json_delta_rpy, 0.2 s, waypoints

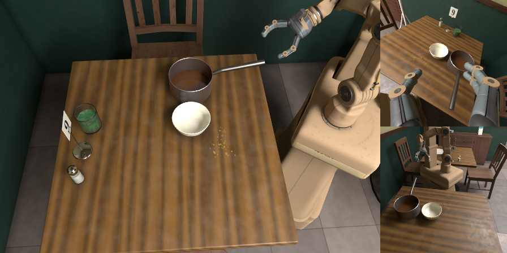R 71 -294 297, 70 -52 -49, -46 -85 25, 75, tips 0 -47 122, 10 43 123, -10 43 123. Camera 857 -145 1032, -45 -26 -86, -50 86 0

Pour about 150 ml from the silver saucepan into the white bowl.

{"arm": {"position": {"x": -9.2, "y": -87.4, "z": -104.6}, "rotation": {"roll": 6.2, "pitch": -7.8, "yaw": -12.0}, "grip": 0.41, "thumb": {"thumb_x": 0.0, "thumb_y": 16.8, "thumb_z": 0.2}, "index": {"index_x": 0.0, "index_y": -16.7, "index_z": 0.2}, "middle": {"middle_x": 0.0, "middle_y": -16.7, "middle_z": 0.2}}}
